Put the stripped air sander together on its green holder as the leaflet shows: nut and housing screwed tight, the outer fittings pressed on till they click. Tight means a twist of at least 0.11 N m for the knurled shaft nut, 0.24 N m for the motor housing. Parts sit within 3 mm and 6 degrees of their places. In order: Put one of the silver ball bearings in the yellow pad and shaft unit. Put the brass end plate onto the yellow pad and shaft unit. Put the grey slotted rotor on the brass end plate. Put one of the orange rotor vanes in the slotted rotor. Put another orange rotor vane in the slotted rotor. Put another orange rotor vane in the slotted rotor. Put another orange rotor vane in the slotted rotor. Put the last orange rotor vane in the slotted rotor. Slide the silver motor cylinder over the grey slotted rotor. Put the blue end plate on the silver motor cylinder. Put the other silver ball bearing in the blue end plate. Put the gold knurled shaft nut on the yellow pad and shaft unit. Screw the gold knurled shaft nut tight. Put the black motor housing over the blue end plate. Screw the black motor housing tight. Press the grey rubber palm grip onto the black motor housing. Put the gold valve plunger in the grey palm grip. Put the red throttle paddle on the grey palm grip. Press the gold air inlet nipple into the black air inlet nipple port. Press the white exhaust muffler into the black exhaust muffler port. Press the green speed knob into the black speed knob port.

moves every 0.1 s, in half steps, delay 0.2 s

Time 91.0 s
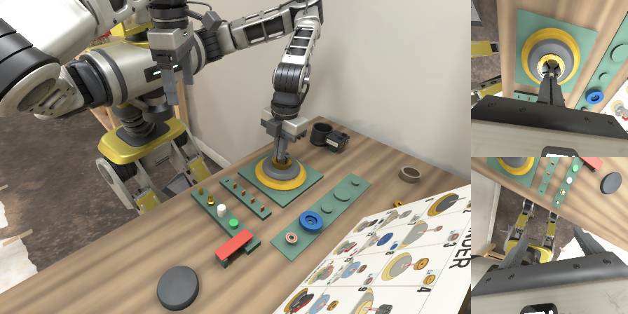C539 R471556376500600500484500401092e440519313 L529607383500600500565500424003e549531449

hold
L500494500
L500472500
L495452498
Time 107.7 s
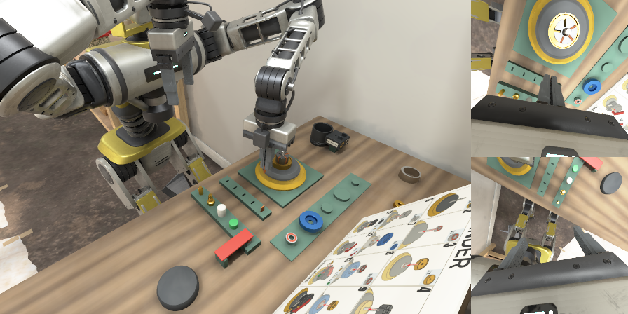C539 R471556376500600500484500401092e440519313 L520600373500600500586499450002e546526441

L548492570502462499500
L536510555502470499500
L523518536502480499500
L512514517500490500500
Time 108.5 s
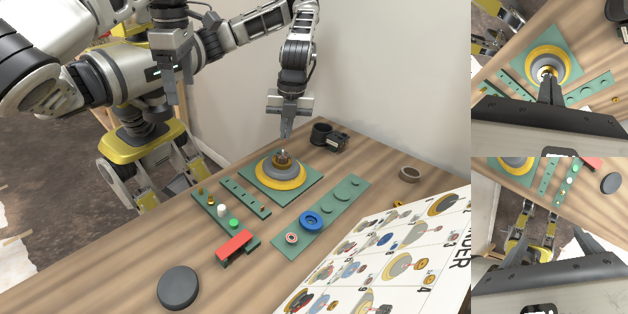C539 R471556376500600500484500401092e440519313 L532597391500600500599500484002e548526460

L499528496500496500500
L499528496500496500500
L499520496e501500491
L499516498
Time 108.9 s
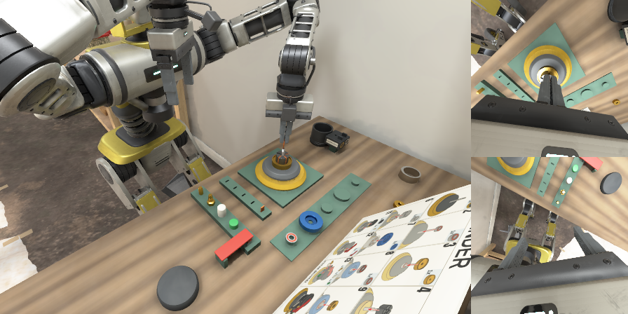C539 R471556376500600500484500401092e441519313 L532601391500600500599500486002e549528458

L500512500
hold
hold
hold
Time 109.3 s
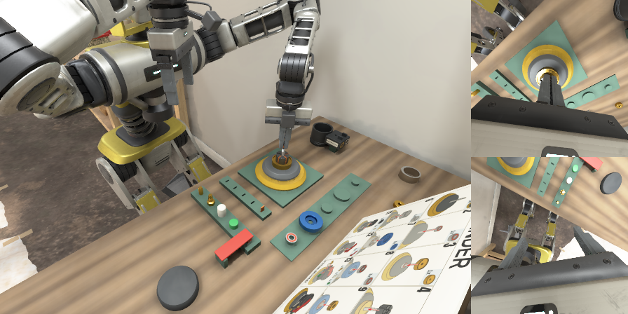C539 R471556376500600500484500401092e441519313 L532604391500600500599500486002e549528458

L501510497
L501518497
L499514498
hold
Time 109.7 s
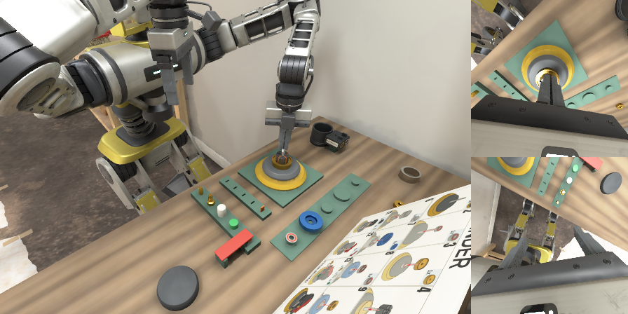C539 R471556376500600500484500401092e441519313 L532606390500600500599500486002e549529457

hold
hold
L500500500500500500511
hold
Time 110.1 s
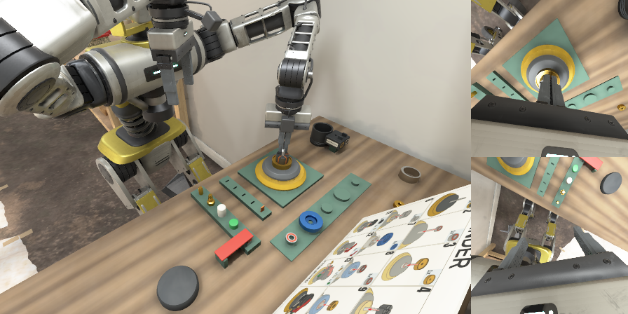C539 R471556376500600500484500401092e441519313 L532606390500600500599500486002e549529457

hold
hold
L500486500
L500460500
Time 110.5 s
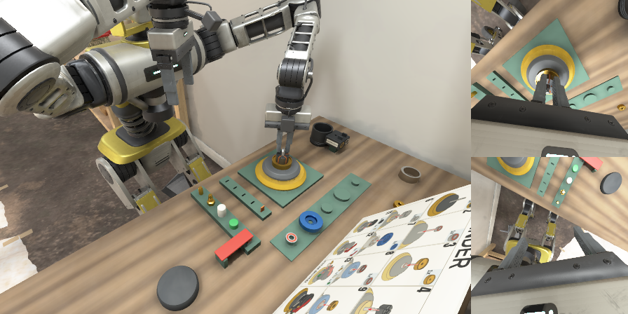C539 R471556376500600500484500401092e441519313 L532606390500600500599500486013e549529457

L493446481500508500500
L479454450500524500500
L465482423500538500500e486488418
L461514412500544500500e485502402
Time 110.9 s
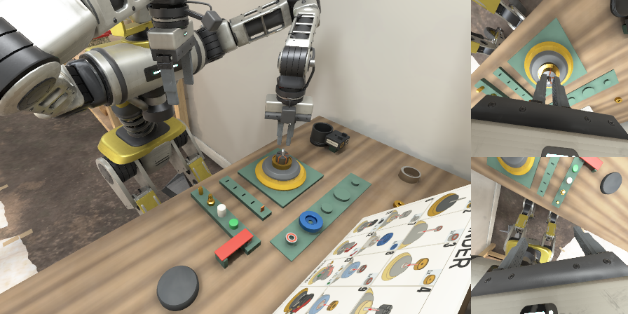C539 R471556376500600500484500401092e441519313 L530597386500600500598500479013e548526454

L460536410500546500500e484520398
L461548412500546500500e481532401
L462552414500546500500e476538407
L465550417498546501500e472540414
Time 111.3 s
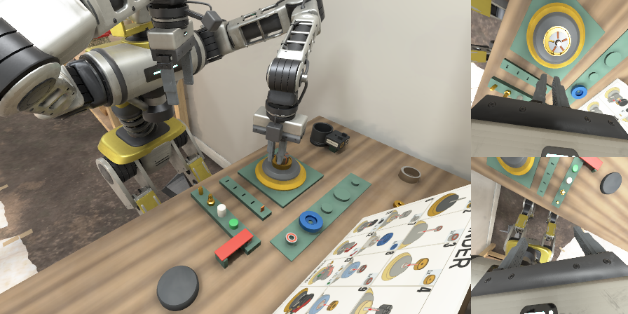C539 R471557376500600500484500401092e441519313 L522603367500600501585500448013e544529432

L469544430498538501500
L478532448497528499500
L487520469497518499500
L495508485
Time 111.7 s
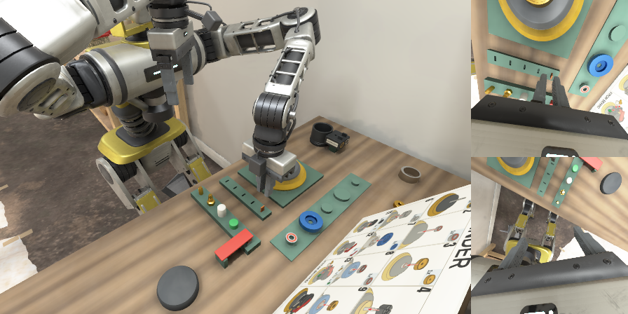C539 R471556376500600500484500401092e441519313 L515612352500600501568501426013e539537417

hold
hold
hold
L502520499
L502536499500498500500
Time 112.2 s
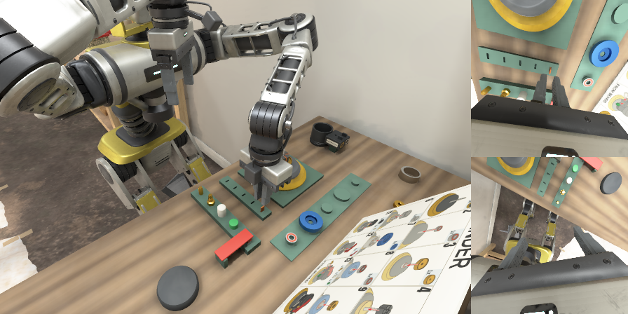C539 R471556376500600500484500401092e441519313 L515613350500600500565500424013e538538415

L500540500
L500532500
L500520500
L500508500500500500487
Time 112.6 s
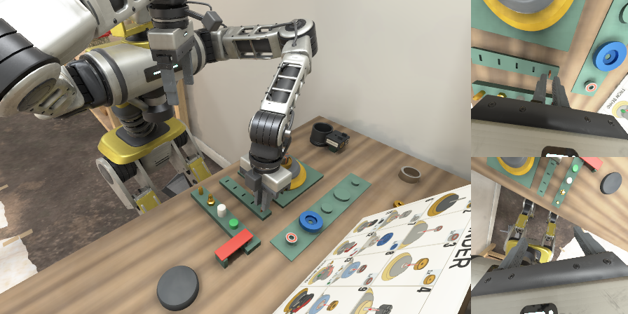C539 R471556376500600500484500401092e441519313 L515620350500600500566500425013e538542414

L500502500
hold
hold
L500498500
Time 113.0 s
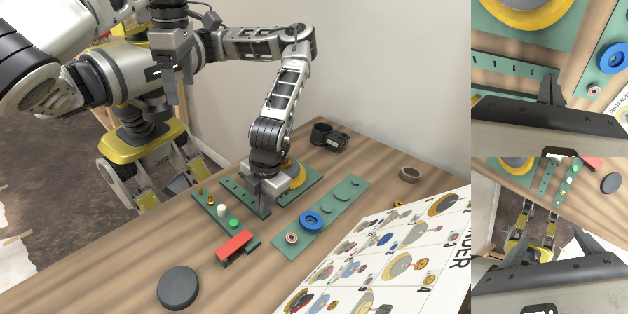C539 R471556376500600500484500401092e441519313 L515621350500600500566500425002e538543414

L501478502
L503454509500506500500e505472515
L512448536500532500500e518462538
L520454565500558500500
L526458580500570500500
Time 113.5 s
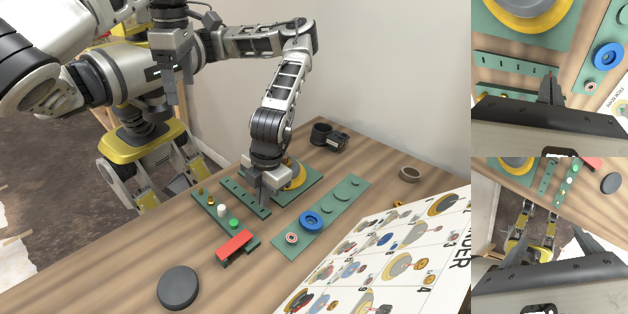C539 R471556376500600500484500401092e440519313 L516614353500600500558500419002e540538418

L526460582502572499500
L527462584503572501500e528482586
L527462584503572501500
L526462580502570499500
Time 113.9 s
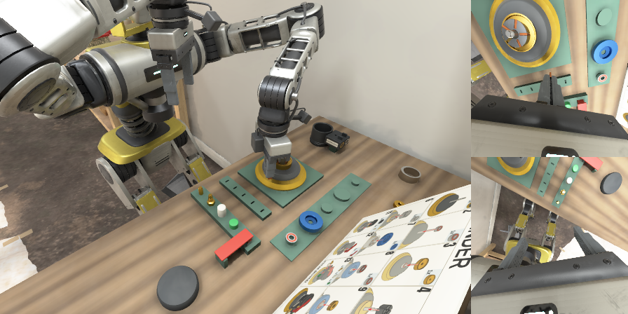C539 R471557376500600500484500401092e440519313 L521605370500600500509500400002e547533436

L523466572502566499500
L518474557500552500500
L514482540500534500500
L507490521502518499500
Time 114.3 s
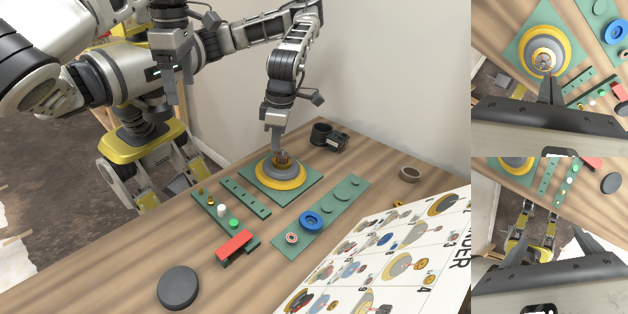C539 R471556376500600500484500401092e440519313 L526598386500600500464500407002e550533453

hold
hold
hold
L503516497500502500500e501500497
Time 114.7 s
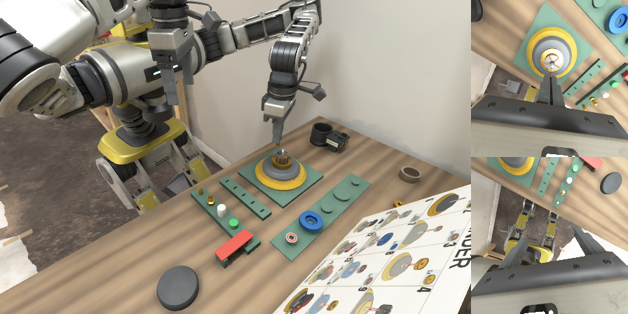C539 R471556376500600500484500401092e440519313 L527597388500600500456500410002e550533456

L505530496500504500500
L505528496
L502520499
L500514500
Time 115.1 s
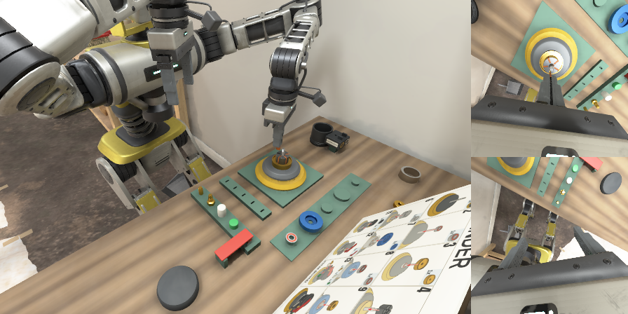C539 R471556376500600500484500401092e441519313 L528601388500600501455501411002e551534455

L500512500
hold
hold
L500500500
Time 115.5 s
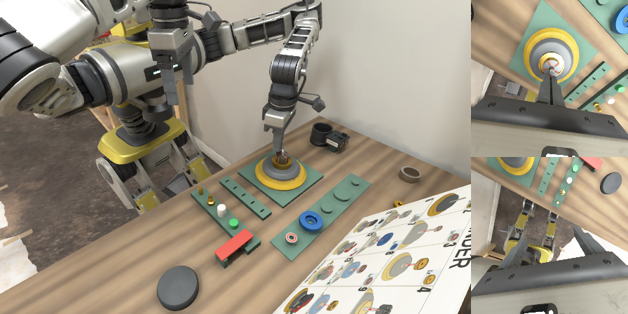C539 R471556376500600500484500401092e441519313 L528604388500600500455500411002e551535455

hold
L500502500
L500510500
L502518499
L502514499
hold
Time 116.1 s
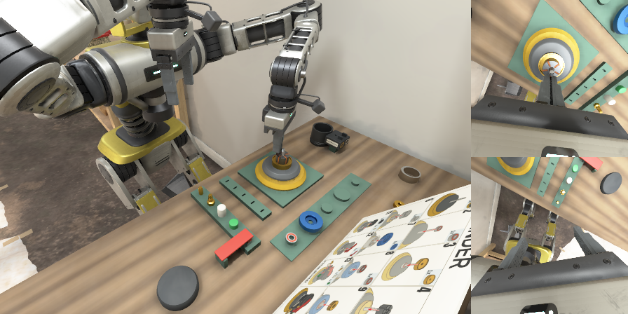C539 R471556376500600500484500401092e441519313 L528606388500600500455501411002e551536454

hold
L500500500500502500511
hold
hold
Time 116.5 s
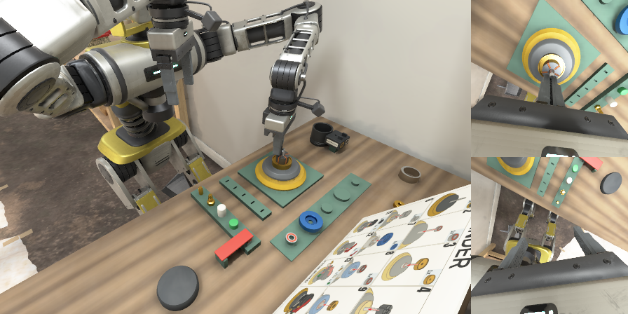C539 R471556376500600500484500401092e441519313 L528606388500600500454501411013e551537454

hold
L500496500
L500472500
L508450499500498500500
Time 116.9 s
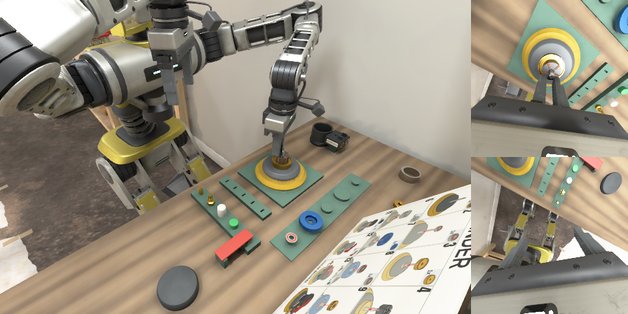C539 R471556376500600500484500401092e441519313 L528606388500600500454501411013e551537454

L542460498500492494500e493476511
L579484496502484487500
L602504494502480482500
L610516494502478480540
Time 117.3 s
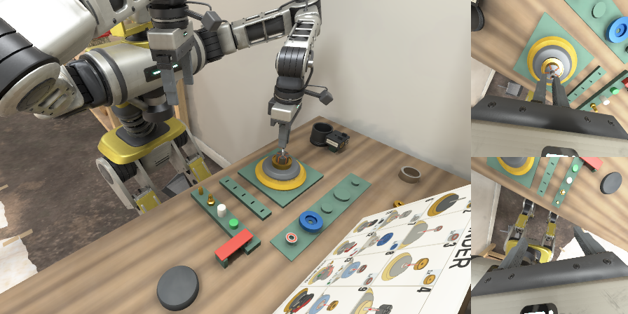C539 R471557376500600500484500401092e440519313 L536599387505600501460503409013e550533456

L613520495501478478540
L613520495501480478540
L613520495499480479500e501508485
L613522495498480477500e501508478
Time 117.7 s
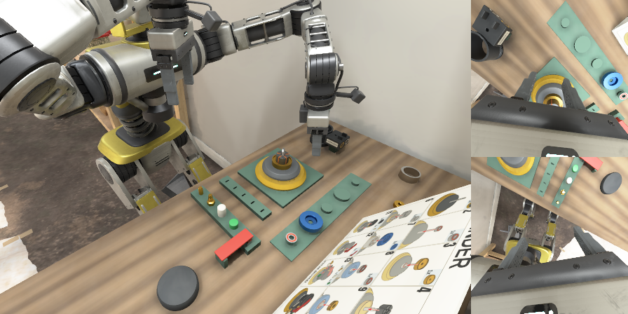C539 R471556376500600500484500401092e440519313 L560602386519598504475509403062e551535455

L612520493498480475500e501512478
L610520494497480478500e502518470
L612520493495480479500e500518470
L612520493494480477500
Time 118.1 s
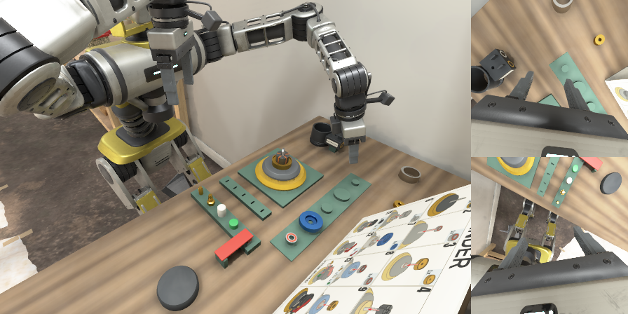C539 R471556376500600500484500401092e441519313 L584607385533594507492510401062e551538450

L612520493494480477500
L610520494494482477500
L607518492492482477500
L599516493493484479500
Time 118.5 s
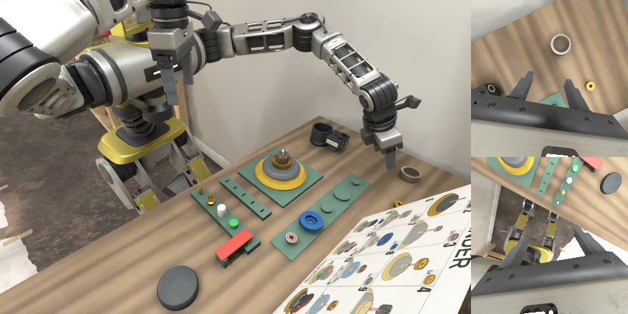C539 R471556376500600500484500401092e441519313 L608611384546588509508506401062e551544442

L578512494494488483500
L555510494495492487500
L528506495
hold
